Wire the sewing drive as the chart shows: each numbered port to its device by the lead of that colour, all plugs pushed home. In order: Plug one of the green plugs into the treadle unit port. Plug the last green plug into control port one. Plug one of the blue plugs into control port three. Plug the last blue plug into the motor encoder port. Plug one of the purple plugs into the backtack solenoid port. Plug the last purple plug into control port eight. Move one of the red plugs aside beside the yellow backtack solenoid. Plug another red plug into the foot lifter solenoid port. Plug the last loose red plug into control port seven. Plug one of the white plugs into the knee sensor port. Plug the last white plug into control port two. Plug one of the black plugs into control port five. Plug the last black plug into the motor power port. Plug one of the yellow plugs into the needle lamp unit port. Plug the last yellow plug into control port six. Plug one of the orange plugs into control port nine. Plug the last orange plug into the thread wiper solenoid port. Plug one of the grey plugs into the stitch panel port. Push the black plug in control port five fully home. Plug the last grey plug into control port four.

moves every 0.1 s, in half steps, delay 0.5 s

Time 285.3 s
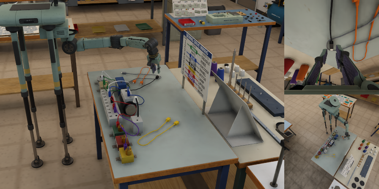C529 R530745785518593533413499549026e458706829

hold
R502504501
R502524501
R501546503e502518515
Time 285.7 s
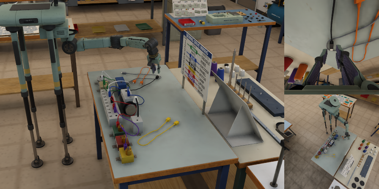C529 R530745785518593533412500548026e458707829

R501548503
R500538500500502500500
R500524500
R502514501
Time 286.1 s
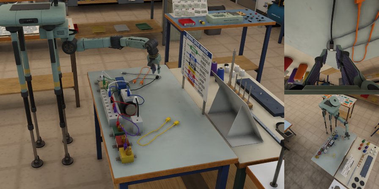C529 R530746785518593533412500548026e458707829

R502506501
hold
R500506500500500500482
hold
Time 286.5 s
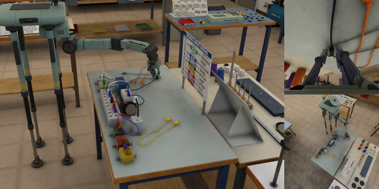C529 R530755785518593533413500549026e458711831

R502504501
hold
hold
hold
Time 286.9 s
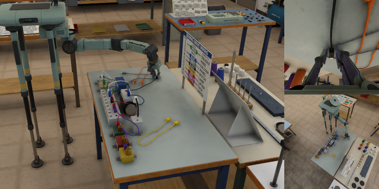C529 R530755785518593533413500549026e458712831

hold
hold
R503500499
R503484499
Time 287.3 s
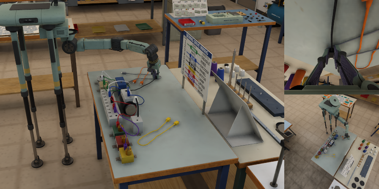C529 R530756785518593533413499549014e458712831

R500464500
R499450502
R500444500
R501442498
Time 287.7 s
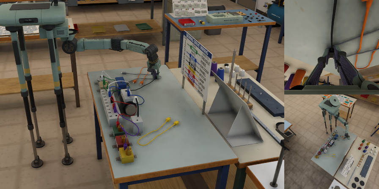C529 R530756785518593533413500549014e458712831

R498446499
R500466500
hold
R500500500
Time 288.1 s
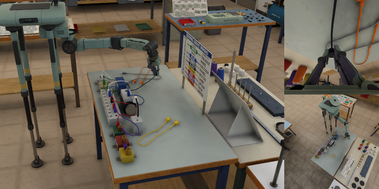C529 R530748785518593532413500549014e458709830

hold
hold
hold
R502500501508542514500e499488502
